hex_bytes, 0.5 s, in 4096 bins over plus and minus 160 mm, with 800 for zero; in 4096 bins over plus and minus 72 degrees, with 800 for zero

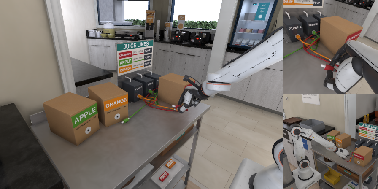R 209 443 739, -42 90 9, 20 0 98, 4, tips 26 48 154, 26 82 156, 9 65 89, -15 61 79, -31 60 72. Base. Camera 504, 1 44 90, 100 -2 0

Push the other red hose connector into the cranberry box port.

401CAD6B16E67F1A86FFF800800800800800800800800800800800800800800800800800800
